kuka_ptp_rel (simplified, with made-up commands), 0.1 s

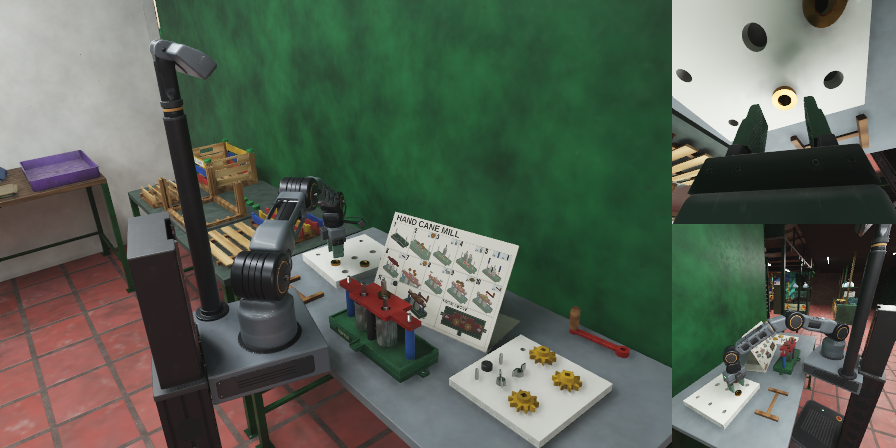R joints -55 67 54 0 59 58, 407 500 82, 0 0 -100, -4 -100 0, 47. Torso joints 577. Base. Camera -99 -1101 918, 28 87 -40, 94 -33 -7

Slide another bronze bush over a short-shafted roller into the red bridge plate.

PTP_REL {A1 -0.05, A2 1.04, A3 -0.26, A4 0.01, A5 -0.79, A6 0.05}
